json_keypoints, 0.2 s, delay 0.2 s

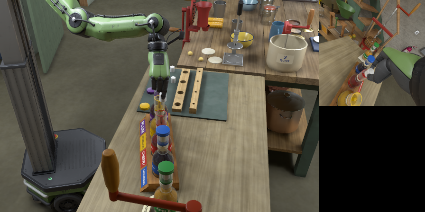R 484 -673 296, 0 0 -100, -15 -99 0, 8, tips 15 31 124, 15 64 125, 7 44 63, -10 43 56. Base. Camera 306 -1609 941, 14 79 -59, 98 -18 -1
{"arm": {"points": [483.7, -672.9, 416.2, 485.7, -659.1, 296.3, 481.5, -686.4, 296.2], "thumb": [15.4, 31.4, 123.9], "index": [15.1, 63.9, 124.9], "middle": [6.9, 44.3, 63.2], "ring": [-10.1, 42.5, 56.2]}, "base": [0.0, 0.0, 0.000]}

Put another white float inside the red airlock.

{"arm": {"points": [474.5, -690.6, 392.4, 475.8, -681.0, 272.3, 472.7, -700.8, 272.4], "thumb": [16.2, 42.1, 120.4], "index": [16.6, 52.8, 121.8], "middle": [6.8, 44.3, 63.1], "ring": [-10.1, 42.6, 56.1]}}
